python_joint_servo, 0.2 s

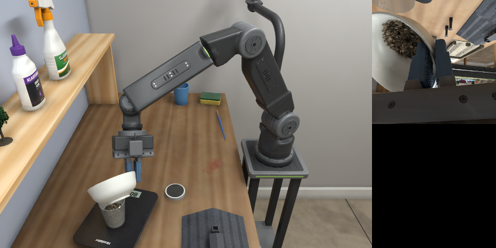R joints -23 26 89 37 58 75, 428 241 176, -2 54 -84, -94 -30 -17, 9. Camera 296 791 698, 0 -83 -55, -100 0 0
arm.servo_j([-0.404, 0.447, 1.562, 0.639, 1.009, 1.305])
arm.gripper.move(0.009)

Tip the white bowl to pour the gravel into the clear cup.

arm.servo_j([-0.401, 0.484, 1.549, 0.765, 1.031, 1.250])
arm.gripper.move(0.000)
